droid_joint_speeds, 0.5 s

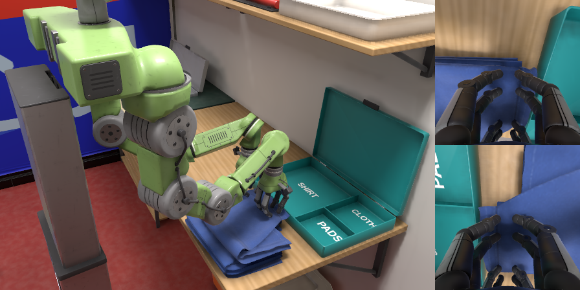R joints -18 2 37 67 131 133 -31, 504 -62 85, 0 0 -100, -100 0 0, 19, tips 19 -18 147, 18 16 147, -18 16 147, -18 -21 148. L joints -17 0 41 63 132 131 -31, 505 71 85, 0 0 -100, 100 0 0, 19, tips 18 19 147, 18 -15 146, -18 -16 147, -18 23 148. Torso joints 762. Base. Camera -189 -881 920, 45 75 -48, 86 -52 -1

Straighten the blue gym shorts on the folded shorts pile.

[0.00, -0.19, 0.24, 0.09, -0.19, 0.27, -0.19, 0.87, 0.000, 0.002, 0.001, 0.000, 0.000, -0.002, 0.000, 0.000, 0.000, 0.000, 0.003, 0.000, -0.02, -0.18, 0.23, 0.09, -0.17, 0.25, -0.15, 0.87, 0.000, 0.000, 0.000, 0.000, 0.000, 0.000, 0.000, 0.000, 0.000, 0.000, -0.004, -0.002, 0.000, 0.000, 0.000, 0.000]
